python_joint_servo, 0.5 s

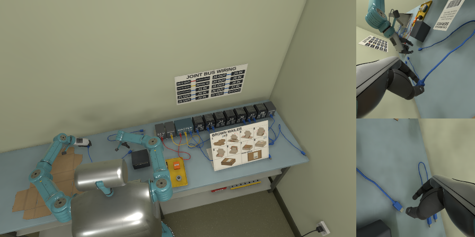R joints 85 3 -98 60 64 -60 25, 580 -6 75, -6 -31 -95, 79 56 -24, 14, tips 15 26 125, 15 68 126, 6 43 74. L joints 79 43 -77 62 114 -62 -91, 605 264 136, 34 -1 -94, 3 100 0, 3, tips 16 -34 124, 16 -59 125, 6 -45 62. Torso joints 353. Base. Camera -391 -290 1492, 63 -8 -78, -19 -98 -5
right.servo_j([1.475, 0.058, -1.710, 1.043, 1.109, -1.055, 0.437])
right.gripper.move(0.014)
right.move_thumb(0.015, 0.026, 0.125)
right.move_index(0.015, 0.068, 0.126)
right.move_middle(0.006, 0.043, 0.074)
left.servo_j([1.378, 0.754, -1.347, 1.077, 1.988, -1.074, -1.592])
left.gripper.move(0.003)
left.move_thumb(0.016, -0.034, 0.124)
left.move_index(0.016, -0.059, 0.125)
left.move_middle(0.006, -0.045, 0.062)
torso.move(0.353)
base.move(0.000, 0.000, 0.000)

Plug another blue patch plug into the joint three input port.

right.servo_j([1.421, 0.132, -1.759, 1.196, 0.937, -0.966, 0.621])
right.move_index(0.015, 0.068, 0.125)
right.move_middle(0.006, 0.043, 0.075)
left.gripper.move(0.000)
left.move_thumb(0.018, -0.050, 0.118)
left.move_index(0.019, -0.042, 0.119)
